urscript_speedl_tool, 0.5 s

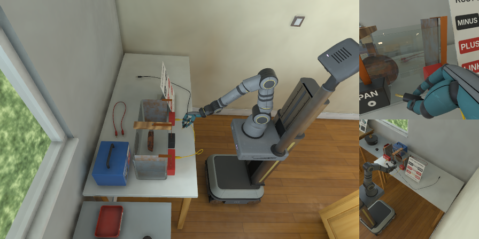R 98 968 787, -46 62 -64, -82 -1 58, 2, tips 12 30 104, 13 51 105, 6 38 53. Base. Camera 1906, 5 76 65, 100 -7 0

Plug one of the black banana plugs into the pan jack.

speedl(in_tool([0.000, 0.000, 0.000, 0.00, 0.00, 0.00]), a=5)
rq_move(255)
set_thumb([0.000, 0.000, 0.000])
set_index([0.000, 0.000, 0.000])
set_middle([0.000, 0.000, 0.000])
set_base([0.000, 0.067, 0.000])
